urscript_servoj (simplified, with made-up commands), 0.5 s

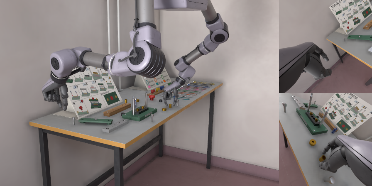R joints -27 41 79 93 -36 -71, 226 -466 25, -4 8 -100, 87 49 0, 16, tips 15 25 124, 22 67 126, 5 44 74, -11 40 66, -27 38 60. L joints -23 22 119 31 -57 -4, 354 300 181, -4 -14 -99, -97 26 0, 15, tips 15 -25 124, 22 -67 126, 5 -44 74, -11 -40 66, -27 -38 59. Torso joints 674. Base. Camera -474 1121 496, 49 -84 -23, -87 -50 0
right: servoj([-0.4711, 0.7142, 1.3731, 1.6184, -0.6272, -1.2457])
right: rq_move(213)
right: set_thumb([0.015, 0.025, 0.124])
right: set_index([0.022, 0.067, 0.126])
right: set_middle([0.005, 0.044, 0.074])
right: set_ring([-0.011, 0.040, 0.066])
right: set_little([-0.027, 0.038, 0.060])
left: servoj([-0.3983, 0.3898, 2.0695, 0.5466, -1.0028, -0.0776])
left: rq_move(215)
left: set_thumb([0.015, -0.025, 0.124])
left: set_index([0.022, -0.067, 0.126])
left: set_middle([0.005, -0.044, 0.074])
left: set_ring([-0.011, -0.040, 0.066])
left: set_little([-0.027, -0.038, 0.059])
set_torso([0.674])
set_base([0.000, 0.000, 0.0000])

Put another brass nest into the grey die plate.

right: servoj([-0.4719, 0.7142, 1.3742, 1.6157, -0.6263, -1.2434])
right: rq_move(239)
right: set_thumb([0.014, 0.030, 0.124])
right: set_index([0.021, 0.060, 0.126])
left: set_thumb([0.015, -0.026, 0.124])
left: set_index([0.023, -0.067, 0.126])
